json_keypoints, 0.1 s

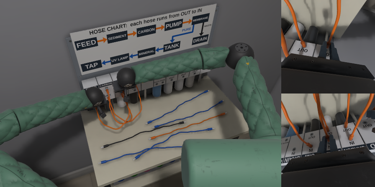R 808 90 994, 51 3 -86, -7 100 0, 11. L 797 252 929, 50 4 -87, -7 100 0, 11. Camera -41 217 1827, 68 -18 -71, -28 -96 -3
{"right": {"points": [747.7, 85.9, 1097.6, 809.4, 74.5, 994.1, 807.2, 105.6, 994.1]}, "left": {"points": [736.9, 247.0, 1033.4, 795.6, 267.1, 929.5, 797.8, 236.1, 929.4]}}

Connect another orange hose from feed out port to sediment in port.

{"right": {"points": [748.1, 83.7, 1096.9, 809.4, 77.6, 993.4, 808.0, 98.0, 993.4]}, "left": {"points": [737.4, 245.8, 1033.6, 796.4, 260.6, 929.7, 797.9, 240.3, 929.6]}}
